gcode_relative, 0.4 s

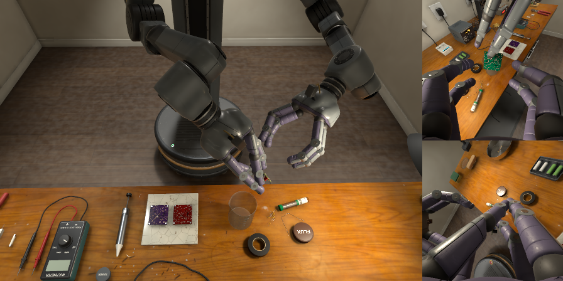R 816 157 965, 21 66 -72, 57 -68 -46, 0, tips 22 26 173, 22 38 189, -22 9 184, -22 -8 183. L 753 216 955, 54 -64 -55, -81 -57 -12, 75, tips 22 47 176, 22 -47 176, -22 -47 176, -22 47 176. Camera 1146 29 1473, -63 2 -77, 2 100 1

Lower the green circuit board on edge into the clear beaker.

T1 G91 G1 X23.0 Y-11.9 Z-7.5 A-13.4 B-6.0 C1.8 S0.0
T2 G91 G1 X-31.2 Y37.2 Z30.1 A-0.5 B3.8 C2.6 S75.5
